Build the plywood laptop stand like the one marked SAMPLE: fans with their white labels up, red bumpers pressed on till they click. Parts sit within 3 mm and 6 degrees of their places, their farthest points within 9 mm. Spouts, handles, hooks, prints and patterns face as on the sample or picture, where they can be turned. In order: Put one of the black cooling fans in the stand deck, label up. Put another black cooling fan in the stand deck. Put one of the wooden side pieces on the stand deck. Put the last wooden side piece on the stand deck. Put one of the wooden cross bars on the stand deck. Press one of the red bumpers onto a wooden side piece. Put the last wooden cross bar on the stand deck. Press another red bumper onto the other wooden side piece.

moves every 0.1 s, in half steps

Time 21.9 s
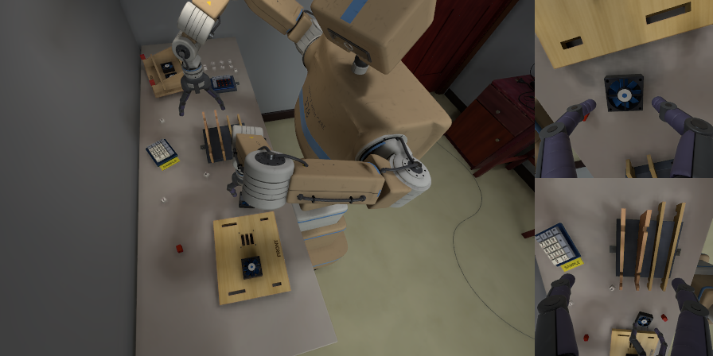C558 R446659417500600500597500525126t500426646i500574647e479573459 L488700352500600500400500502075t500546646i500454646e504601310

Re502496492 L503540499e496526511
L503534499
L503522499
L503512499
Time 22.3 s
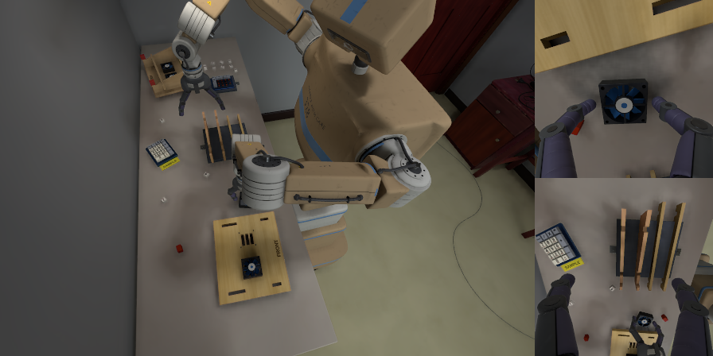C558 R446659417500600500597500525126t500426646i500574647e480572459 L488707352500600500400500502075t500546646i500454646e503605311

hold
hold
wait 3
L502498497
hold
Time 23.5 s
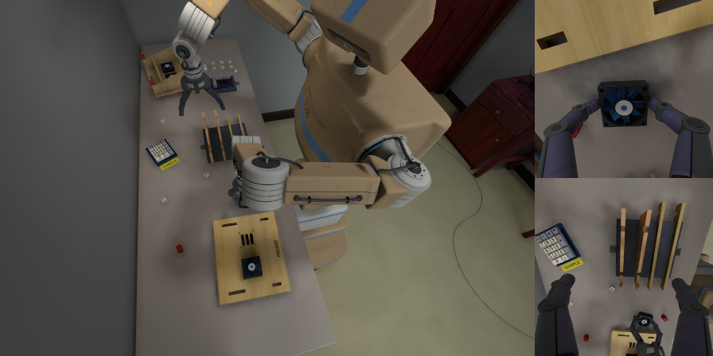C558 R446659417500600500597500525126t500426646i500574647e480572459 L488708352500600500400500502061t500539646i500462646e503605311

Lt500499500i500501500
Lt500489499i500514498
Lt500496500i500503500
Lt500494499i500511498
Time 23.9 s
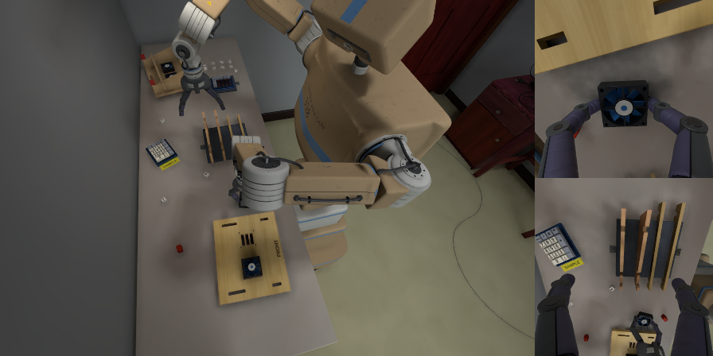C558 R446659417500600500597500525126t500426646i500574647e480572459 L488708352500600500400500502056t500537646i500464646e503605311

Lt500487498i500521496
L503486499499498502500t500485497i500523495
L504466498i500521496
L503448479500496500500t500488498i500516497
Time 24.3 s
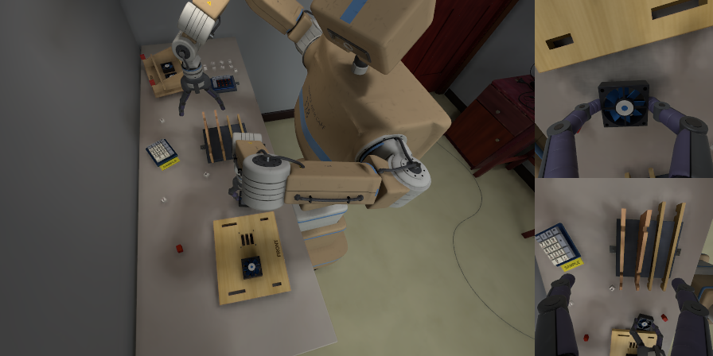C558 R446659417500600500597500525126t500426646i500574647e480572459 L488704352499600500400499501055t500537646i500466646e504604311

L505438452501492498500t500490499i500513498
R504498498 L507440425501488498500t500492499i500511498
L507452411500486500500t500493499i500509499
L507464402500486500500t500494499i500508499
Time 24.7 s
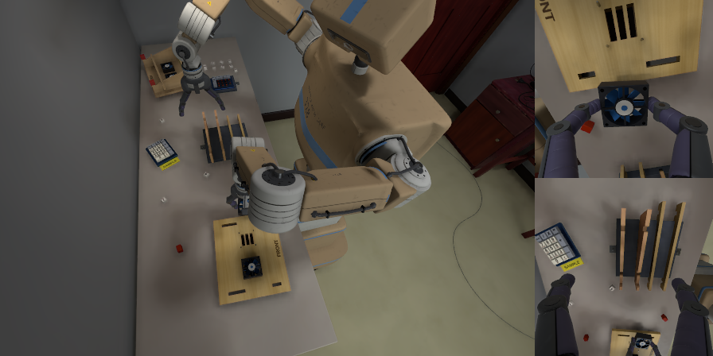C558 R446659417500600500597500525126t500426646i500574647e480572459 L489693336500600500400500492055t500537646i500465646e508595297

L509474398500486500500
L508486400498486499500e540486426
L508504400498486499500e538498432
L508520421498490499500e527512451
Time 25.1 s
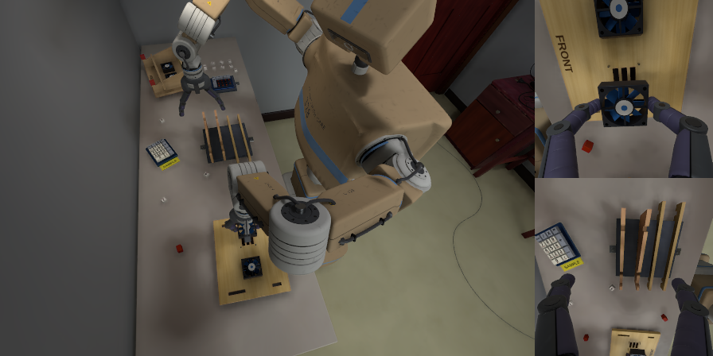C558 R446659417500600500597500525126t500426646i500574647e480572459 L490692316500600500402500483056t500537646i500465647e516592281

L505532456500494500500e510524476
L503528488
L502514501
hold
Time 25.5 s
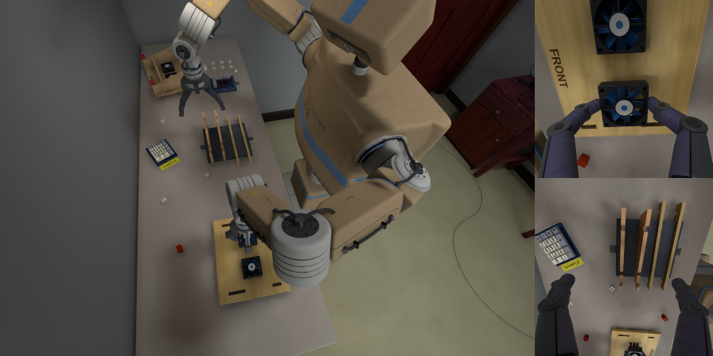C558 R446659417500600500597500525126t500426646i500574647e480572459 L491697313500600500402500481056t500537646i500465647e518596277

hold
hold
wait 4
L501504503
L501512503
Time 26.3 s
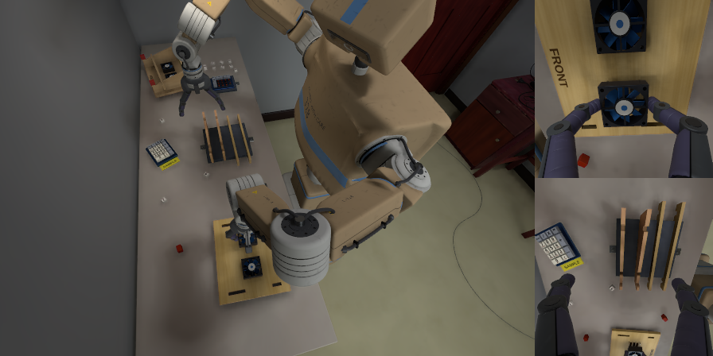C558 R446659417500600500597500525126t500426646i500574647e480572459 L491698313500600500402500481056t500537646i500465647e517596278

L502516501
L503514499
L503514499
L503512502
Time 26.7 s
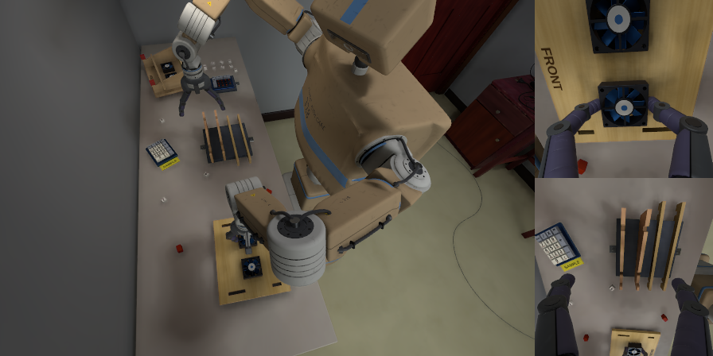C558 R446659417500600500597500525126t500426646i500574647e480572459 L491701313500600500402500481056t500537646i500465647e517599278

L502508501
hold
hold
hold
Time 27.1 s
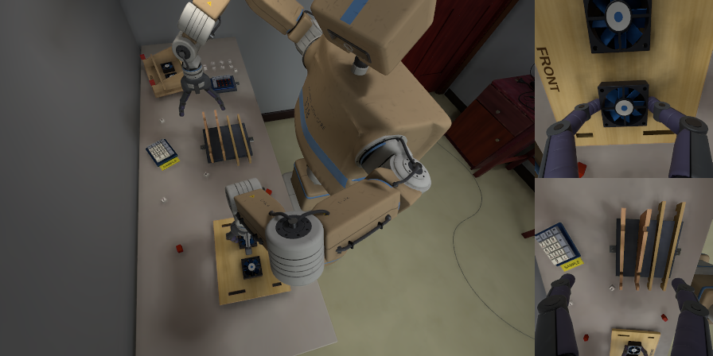C558 R446659417500600500597500525126t500426646i500574647e480572459 L491702313500600500402500481056t500537646i500465647e516600278

R502522501t500512500i500488500 L502500501t500497500i500505500
R500550500 Lt500500499i500501500
R497582501t500511500i500489500e465560496 L502498501t500502500i500498500
R496598500t500507499i500490499e463572496 L502494501t500504500i500496500
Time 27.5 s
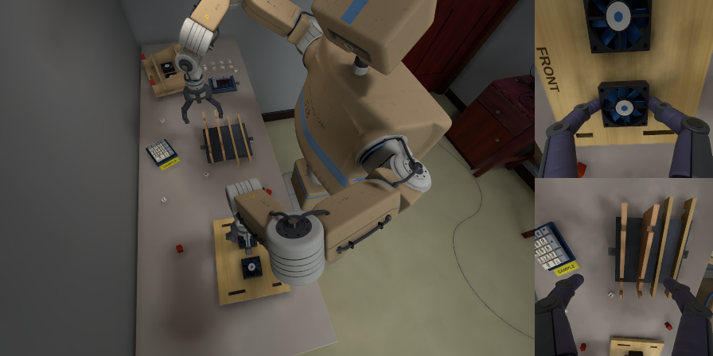C558 R445672417501600500597499525106t500438646i500561647e476578458 L491702313500600500402500481059t500539646i500463647e516600278

R497586501t500506500i500489500 L502476501t500508500i500490500
R499560502t500505500i500489500 L504454500t500507500
R502528501t500506500i500488500 L504426500i500494500
Rt500507500i500489500 L504408500t500501500i500498500
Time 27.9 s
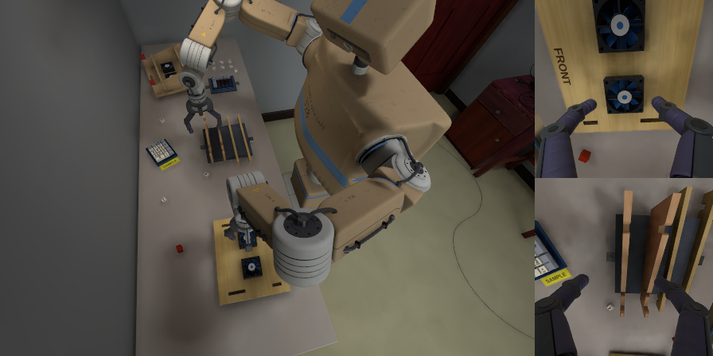C558 R445683417500600500597500525085t500446646i500547647e472587458 L491692313499600500402500481074t500546646i500455647e518595277

R504498500t500508500i500489500 L502394501
Rt500508500i500488500 L502398501e526438504
Rt500508500i500488500 L502418501e521448508
Rt500508500i500488500 L502446501
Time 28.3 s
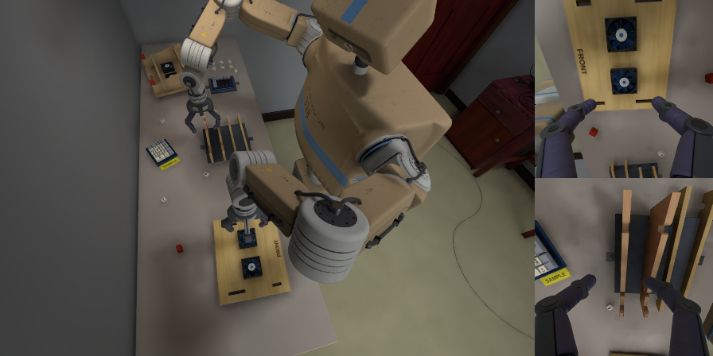C558 R445683417500600500597500525062t500456646i500534647e472587458 L491674313499600500402499481074t500546646i500455647e524582276

Rt500508500i500488500 L502472501
Rt500511500i500487500
Rt500512500i500494500
Rt500512500i500494500
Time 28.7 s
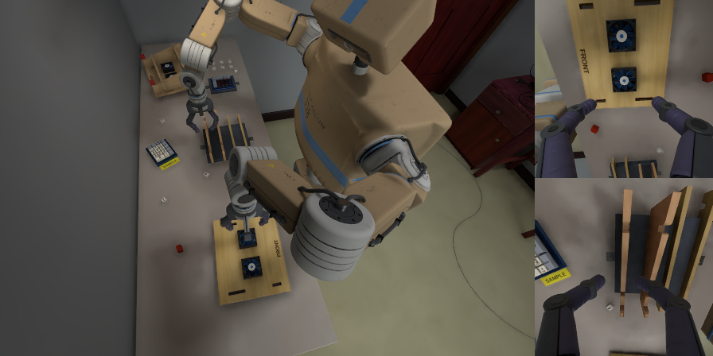C558 R445683417500600500597500525037t500469646i500522647e472587458 L491672313500600500402500481074t500546646i500455647e525580277

Rt500512500
Rt500502499i500495498
Rt500509497i500484495
R501496503t500503499i500496499
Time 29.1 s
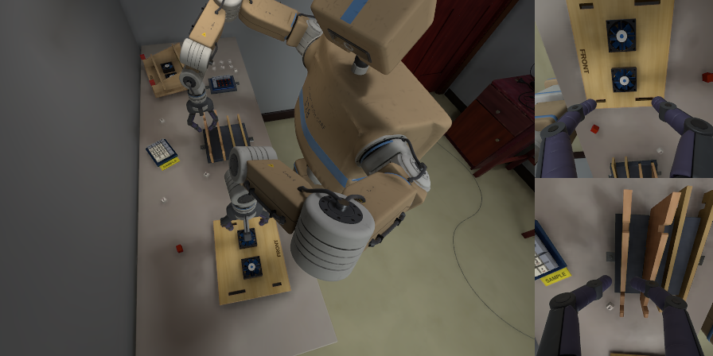C558 R445683417500600500597500525018t500478645i500513644e472587458 L491672313500600500402500481074t500546646i500455647e525580277

Rt500511497i500489496
Rt500501502i500507503
Ri500507502
hold
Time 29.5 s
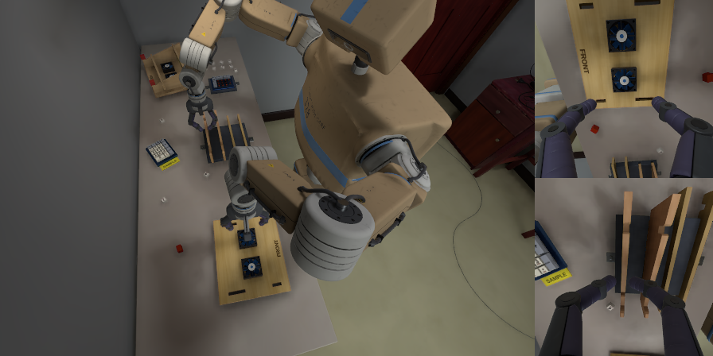C558 R444683417500600500597500525018t500481646i500516646e472587458 L491672313500600500402500481074t500546646i500455647e525580277

R504506500500498500500
R503522502
R503534502
R502538501e489536496
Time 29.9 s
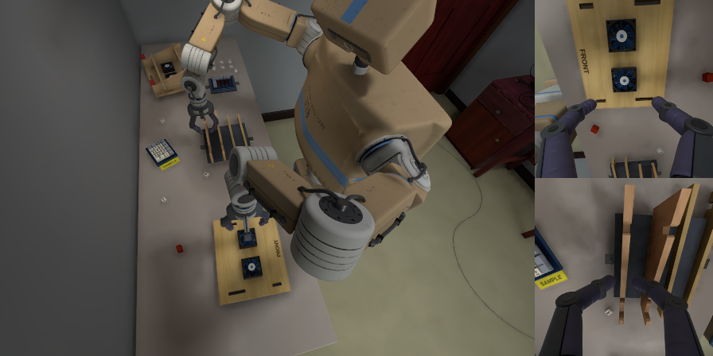C558 R445687417500600500596500526021t500480646i500518646e471590458 L491672313500600500402500481074t500546646i500455647e525580277

R503534502e489538498
R502528501
R502516501
L503496499
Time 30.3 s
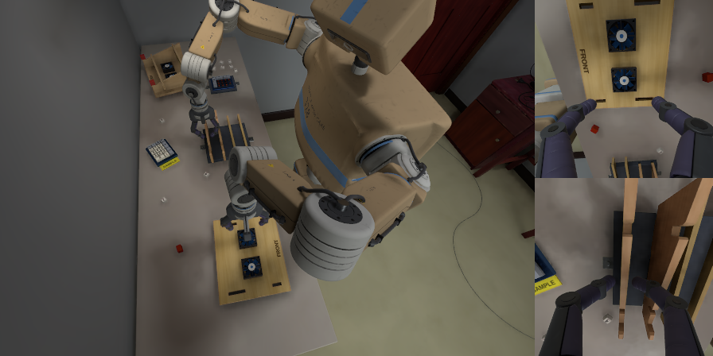C558 R445693417500600500597500526021t500480646i500518646e469595458 L491672313500600500402500481074t500546646i500455647e525580277

hold
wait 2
Rt500506499i500496500
hold
Rt500506500i500496500
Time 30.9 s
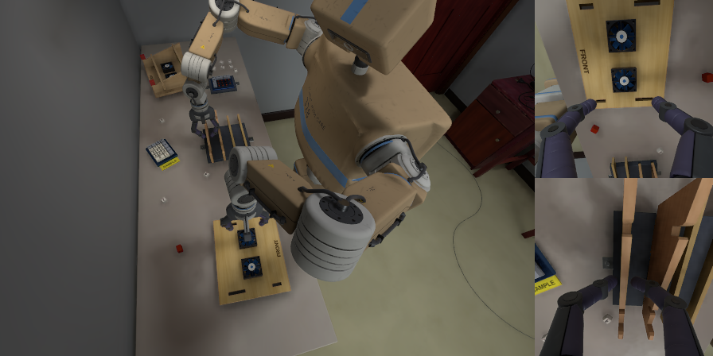C558 R445693417500600500596500526015t500484646i500516646e469595458 L491672313500600500402500481074t500546646i500455647e525580277

Rt500504500i500496500
Rt500504500i500496500
Rt500505500i500496500
Rt500505500i500496500
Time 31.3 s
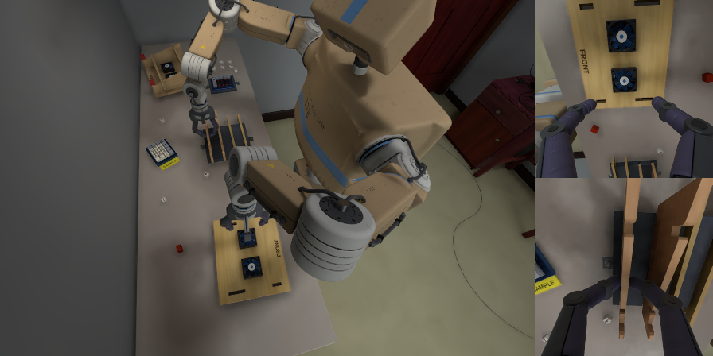C558 R445693417500600500596500526007t500489646i500513647e469595458 L491672313500600500402500481074t500546646i500455647e525580277

Rt500503498i500494497
Rt500511494i500481491
Rt500518489i500470483
R503494499t500520488i500470482
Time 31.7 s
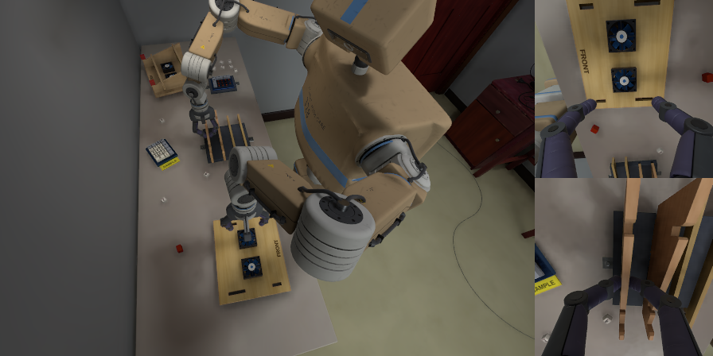C558 R445693417500600500596500526003t500491645i500511646e469595458 L491672313500600500402500481074t500546646i500455647e525580277

R503484499t500520489i500470483
R503464495502496501500
R503438488502490501500
R505420473500480500500
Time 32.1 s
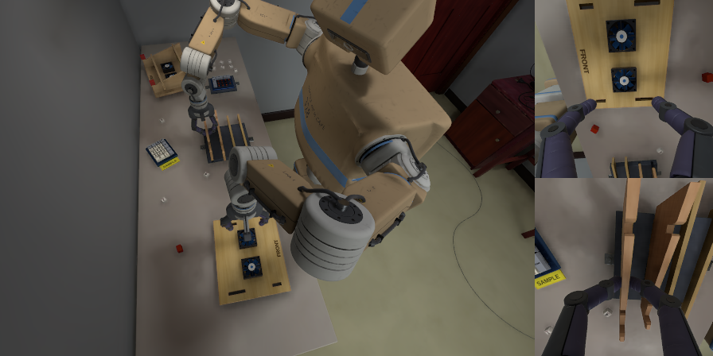C558 R445687416500600501596500529002t500491645i500510646e470591457 L491672313500600500402500481074t500546646i500455647e525580277

R506412455500470500500
R507410441500466500500
R508412432500464500500
R508424440500468500500
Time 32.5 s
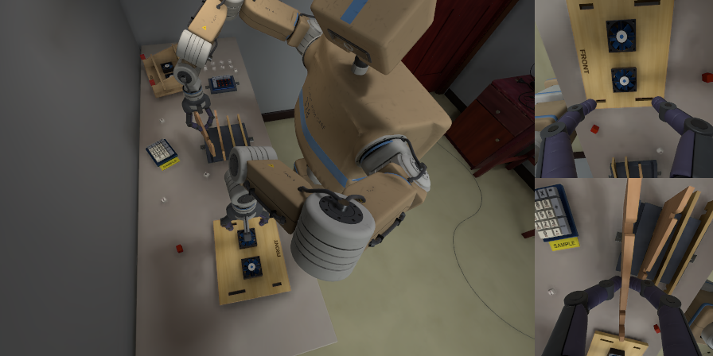C558 R445669405500600500587500550002t500491645i500510646e475581449 L491672313500600500402500481074t500546646i500455647e525580277

R507446457500476500500
R504466477500486500500
R502484492
hold
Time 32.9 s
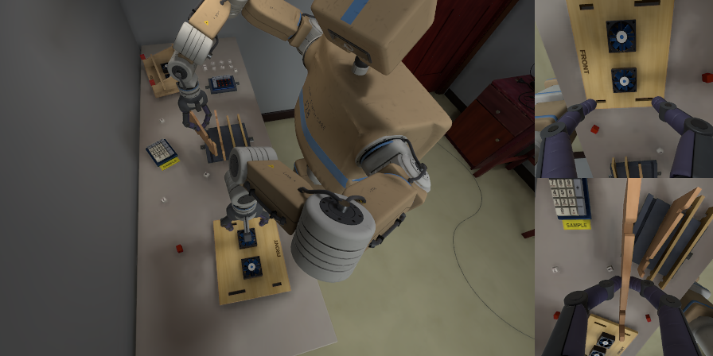C558 R446662398500600500580500560002t500491645i500510646e477577442 L491672313500600500402500481074t500546646i500455647e525580277

hold
hold
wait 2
R502500504
hold
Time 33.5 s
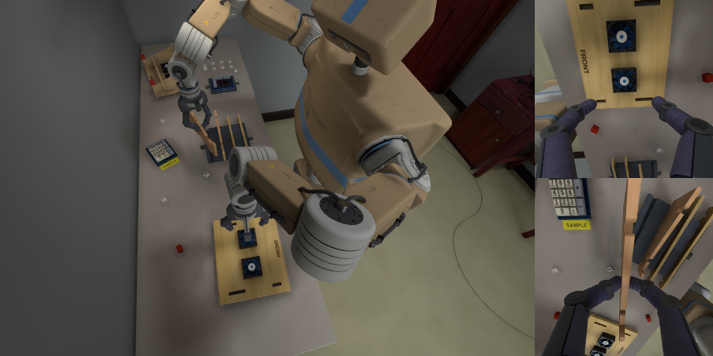C558 R446662399500600500580500559002t500491645i500510646e477577443 L491672313500600500402500481074t500546646i500455647e525580277

hold
hold
B500501504
B500504516
B499509533
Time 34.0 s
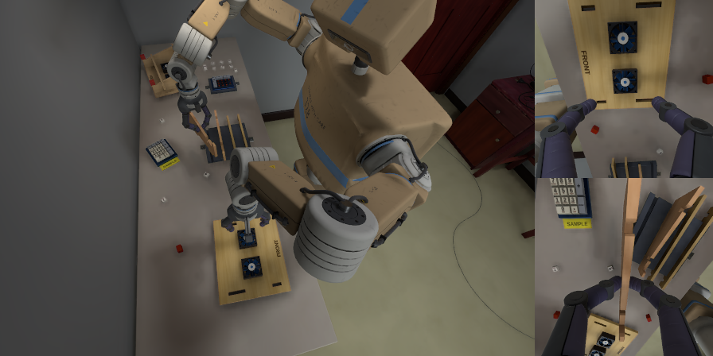C558 R446662396500600500579500561002t500491645i500510646e476577441 L492672312500600500402500480074t500546646i500455647e527580276

B498514549
B498518562
B498519568
B497520572
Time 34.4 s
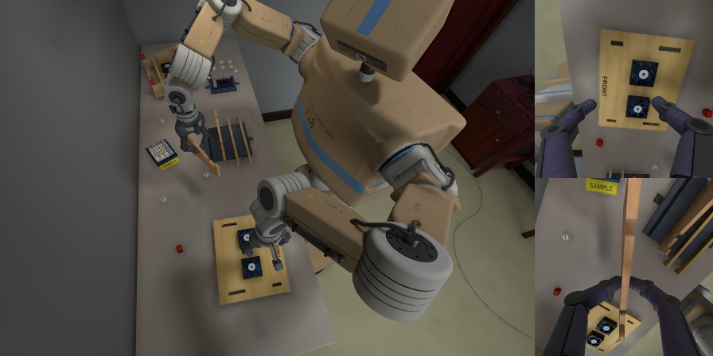C558 R448662375500600500570500571002t500491645i500510646e472577420 L505672297500600500406500466074t500546646i500455647e548580265

B497519568
B497517562
B498513548
B499509532
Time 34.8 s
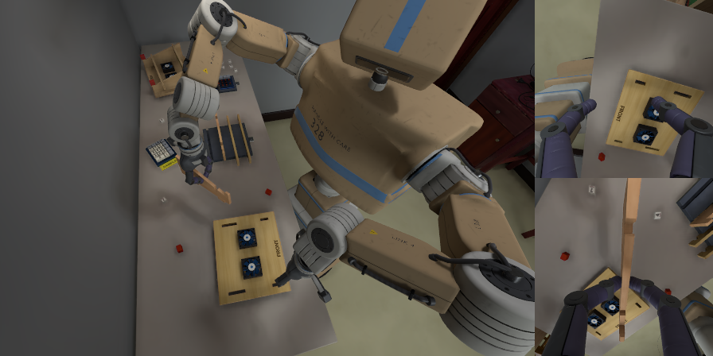C558 R457662344500600500555500584002t500491645i500510646e471577397 L528672280499600501414500449074t500546646i500455647e573580258

R499498506 B500505516
B501504512
B502506522
B503510540
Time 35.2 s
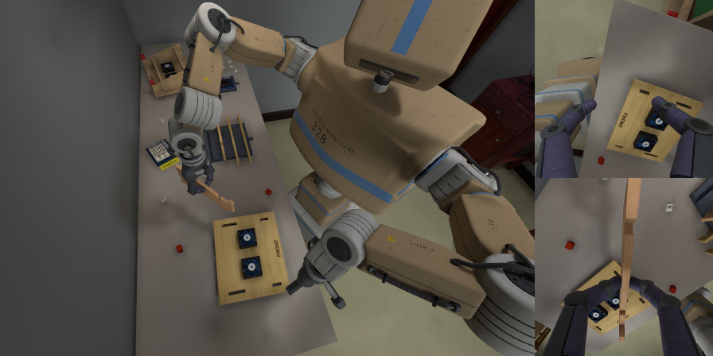C558 R459662337500600500550500586002t500491645i500510646e470577389 L534672276500600500417500444074t500546646i500455647e580580256

B504515555
B504518565
B505519571
B505519571
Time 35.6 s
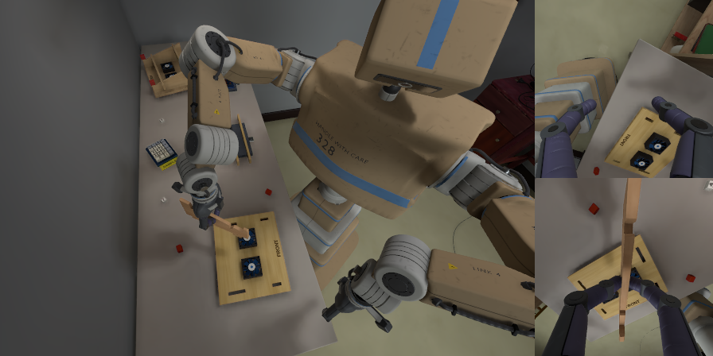C558 R471662311500600500534500594002t500491645i500510646e472577365 L555672264500600500428500430074t500546646i500455647e604580253

B504517565
B503515556
B503511542
B502507524
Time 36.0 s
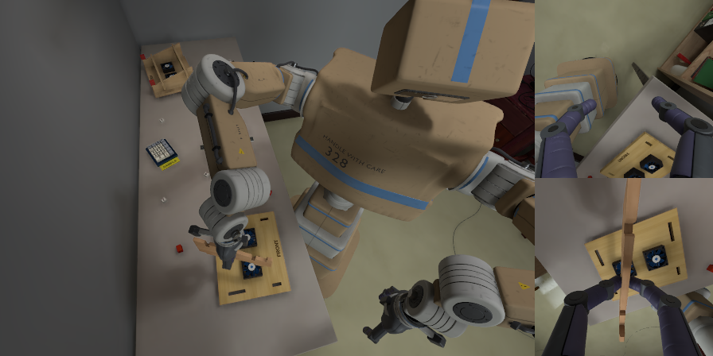C558 R485662290499600500519500598002t500491645i500510646e478577343 L576672257499600500440500420074t500546646i500455647e625580254

hold
hold
hold
hold
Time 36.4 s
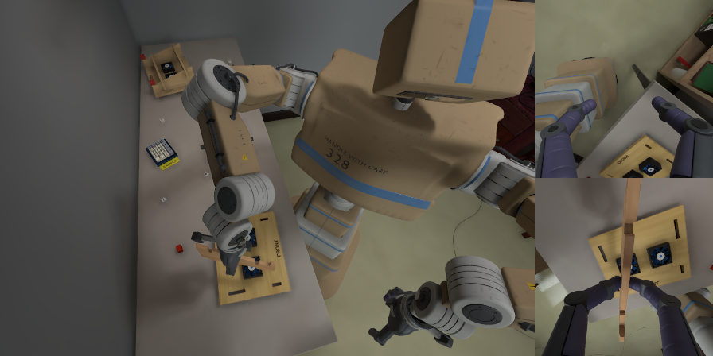C558 R486662288500600500517500598002t500491645i500510646e478577341 L577672257500600500442500419074t500546646i500455647e627580254

hold
R511512493500492500500t500519490i500470482
R523530481502484501500
R537550466503474502500
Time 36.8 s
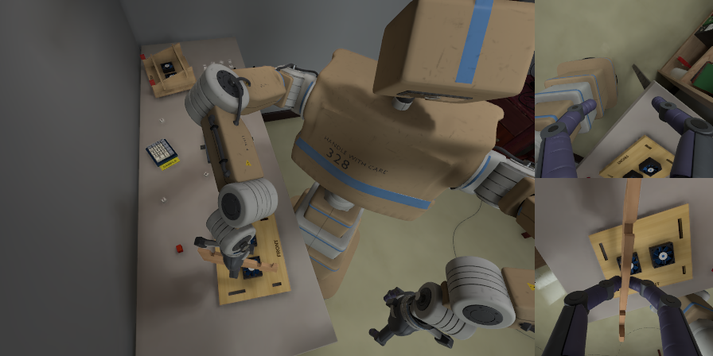C558 R488665286500600501512499599002t500491645i500510646e481579339 L577672257500600500442500419074t500546646i500455647e627580254

R545566455503466502500
R549578452502460504500
R544578457502462504500
R529564475501474503500e548562463
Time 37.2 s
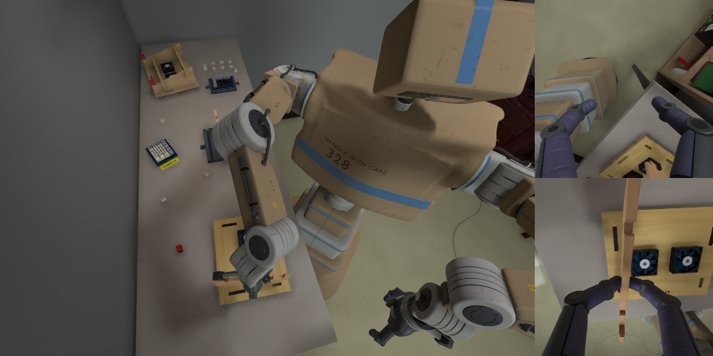C558 R497680276497600504487496599002t500491645i500510646e494590327 L577672257500600500442500419074t500546646i500455647e627580254

R513548489500486500500e522552478
R502524501e506536490
Re505514496
R500498504
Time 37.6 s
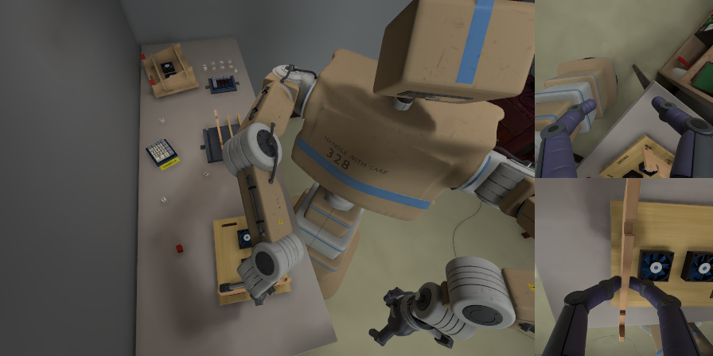C558 R499687275497600504481495598002t500491645i500510646e496597325 L577672257500600500442500419074t500546646i500455647e627580254

R500498504499498502500
hold
hold
R500502504
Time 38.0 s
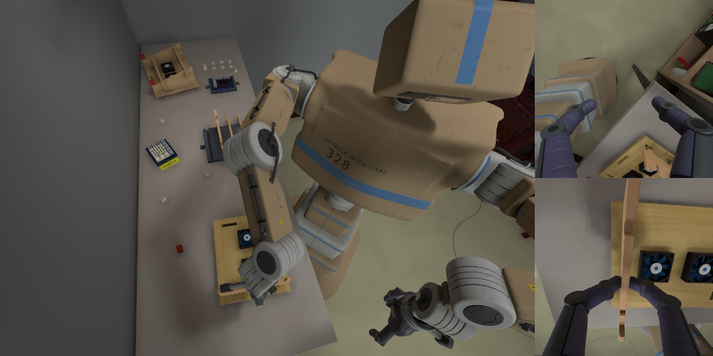C558 R499687275496600504480496598002t500491645i500510646e496597325 L577672257500600500442500419074t500546646i500455647e627580254

R500510504
R500512504
R500510504
R500510504
